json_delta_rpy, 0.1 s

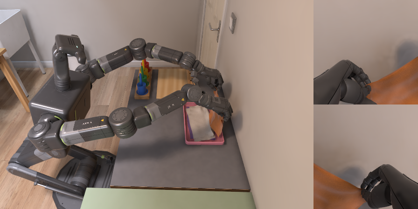R 812 35 162, 29 11 -95, 95 6 29, 0, tips 15 46 121, 21 59 125, 4 57 124, -13 54 122, -27 56 109. L 794 230 161, 30 -6 -95, -95 -10 -29, 0, tips 16 -44 122, 21 -58 125, 3 -57 125, -12 -52 122, -27 -54 109. Base. Camera 633 -726 891, -12 73 -67, 99 14 -4

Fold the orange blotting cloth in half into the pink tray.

{"right": {"position": {"x": -0.2, "y": -0.9, "z": -0.1}}}
